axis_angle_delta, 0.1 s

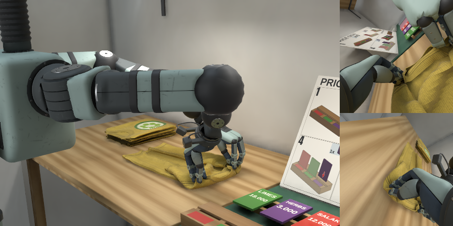R 399 -200 28, -1 -8 -100, 17 98 -8, 0, tips 11 30 105, 18 42 106, 4 44 107, -11 38 102. L 534 -200 29, 5 -23 -97, -22 95 -24, 0, tips 12 -37 105, 19 -44 106, 2 -42 105, -10 -38 102. Base. Camera -318 -1037 465, 59 77 -23, 78 -62 -5

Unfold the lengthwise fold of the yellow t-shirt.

right position: 0.0 -0.9 0.2; rotation: -0.96 0.28 -0.06 0.5; gripper: 0.0; thumb: 0.8 3.9 -2.3; index: -0.3 -2.3 -1.3; middle: 0.0 -1.5 -0.9; ring: 0.0 0.0 0.0
left position: 0.1 -0.9 0.2; rotation: -0.08 -0.58 0.81 1.1; thumb: 0.7 -3.8 -2.5; index: -0.4 2.5 -1.3; middle: 0.2 1.2 -0.7; ring: 0.0 -0.1 0.0
base: 0.0 0.0 0.0
